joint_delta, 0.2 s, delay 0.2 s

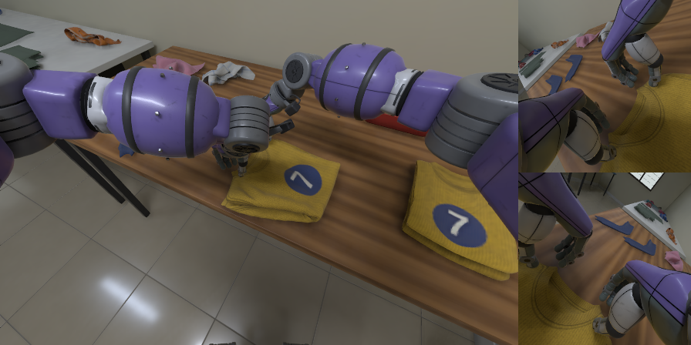R joints 115 20 -94 64 105 -52 -34, 621 1 40, -2 -5 -100, 33 94 -5, 28, tips 15 25 124, 21 68 125, 4 69 125, -12 69 122. L joints 121 24 -104 108 54 -94 122, 516 57 41, -4 -3 -100, -83 -56 5, 28, tips 15 -25 125, 21 -68 125, 4 -69 125, -13 -69 121. Torso joints 343. Base. Head 0 52. Camera 185 0 436, 62 0 -78, 0 -100 0

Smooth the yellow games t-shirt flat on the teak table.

R495497502495500501493501t500500500i500500499m500500500r500500500 L495499498499495500505501t500500500i500500500m500500500r500500500 B500500500 E500500
